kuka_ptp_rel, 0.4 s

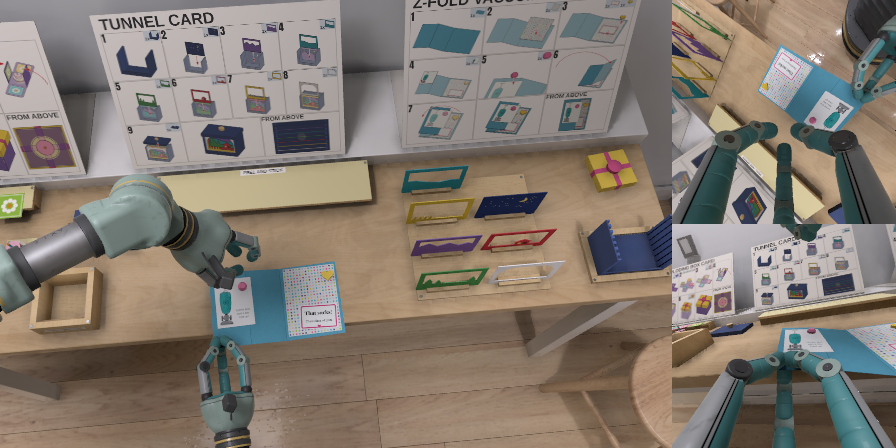R joints 49 -10 -116 73 -18 -90 -88, 492 231 27, 89 45 1, 35 -68 -65, 0, tips 0 -5 146, 6 4 146, -7 5 146. L joints 104 41 -115 81 135 -66 43, 610 209 181, 16 -37 -91, -98 6 -20, 18, tips 0 17 146, 15 -8 146, -15 -8 146. Torso joints 373. Base. Camera 341 -24 1081, 38 10 -92, 26 -96 0

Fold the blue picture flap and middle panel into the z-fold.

R: PTP_REL {A1 -0.32, A2 4.14, A3 6.17, A4 7.49, A5 -2.48, A6 0.98, A7 9.38}
R: GRIP(10.5)
L: GRIP(18.5)
